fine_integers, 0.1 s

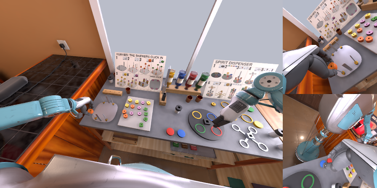R 347 -313 202, 0 0 -100, -59 81 0, 10, tips 15 29 124, 16 65 125, 6 44 74. L 366 364 123, 0 0 -100, -100 0 0, 21, tips 15 -26 125, 21 -62 126, 4 -61 125. Base. Head 9 49. Camera 111 12 621, 65 10 -75, 15 -99 0
34712,-31297,20215,-9734,29867,-8,1021,1532,2894,12438,1552,6462,12547,612,4368,7448,36559,36406,12305,22180,-22201,-32,2065,1546,-2587,12460,2059,-6231,12560,366,-6075,12514,0,0,0,1490,8492

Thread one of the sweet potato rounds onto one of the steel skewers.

34717,-31310,20219,-9740,29867,-19,1036,1448,2897,12485,1486,6485,12585,605,4362,7392,36512,36937,12371,22209,-22192,-63,610,1708,-3935,12157,2011,-5189,12243,406,-5816,12417,3,-2,0,1505,8498
